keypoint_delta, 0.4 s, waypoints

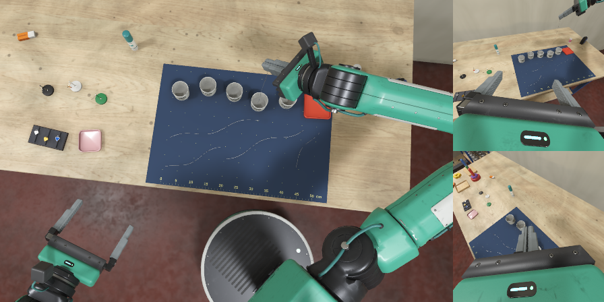R 97 696 315, -59 63 51, 65 0 76, 1. L -268 656 -47, 34 49 80, 88 14 -46, 110. Camera 1005, -1 99 15, 100 1 0

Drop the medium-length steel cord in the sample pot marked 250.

R504657500497499497503499503 L500500500500500501500500500
